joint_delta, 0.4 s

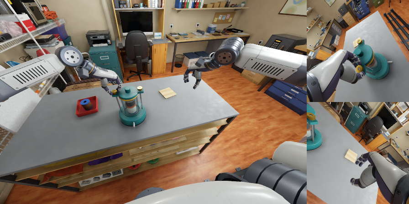R joints 130 75 -121 114 84 -61 31, 525 -340 243, 0 1 -100, 99 17 0, 51, tips 15 14 125, 24 79 125, 6 80 125, -10 40 66, -21 40 59. L joints 97 36 -88 87 108 -61 -22, 588 68 227, 0 -1 -100, -33 94 0, 23, tips 19 -28 124, 24 -65 125, 6 -66 125, -9 -42 56, -22 -42 51. Torso joints 674. Base. Camera 128 -21 568, 68 -18 -71, -26 -97 0

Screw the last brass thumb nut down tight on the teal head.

R501500500501500499501499t500500499i500500500m499500500l500500500 L536519515508504464536529t496514500i500486500m500486500r500502509l501503505
